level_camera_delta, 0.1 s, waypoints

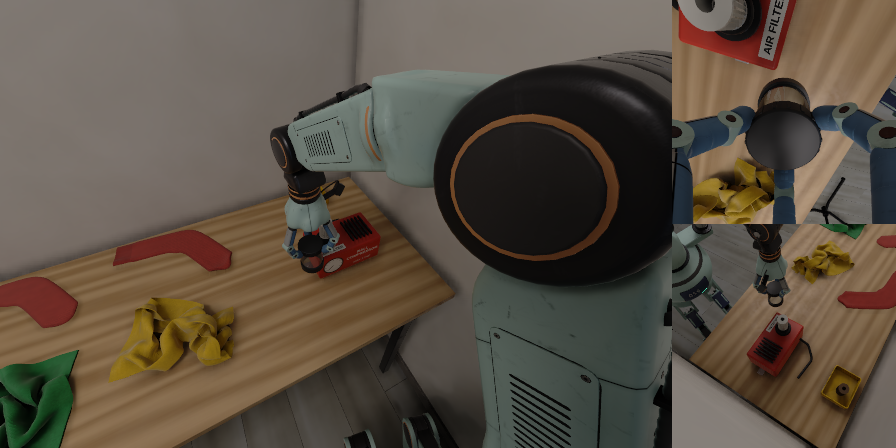R -58 466 387, 0 100 1, 24 1 -97, 50, tips 0 -33 145, 28 16 146, -28 17 146. Camera 657, 0 72 70, 100 0 0

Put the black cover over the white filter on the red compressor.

R505474516501501500485t500530487i464479477m537479477
